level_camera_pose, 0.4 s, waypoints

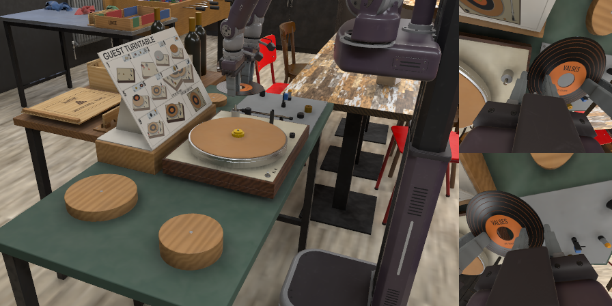R 78 478 1552, -6 99 -13, 37 15 92, 35. L 26 478 1419, 4 99 13, 37 -14 92, 34. Base. Camera 608, 1 46 89, 100 -2 0
R520619638494599487537515592035 L506619605504599513537486592034 B500500500

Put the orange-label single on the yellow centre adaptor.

R519620637494599485537516592032 L507619606504599515537485592032 B464603500
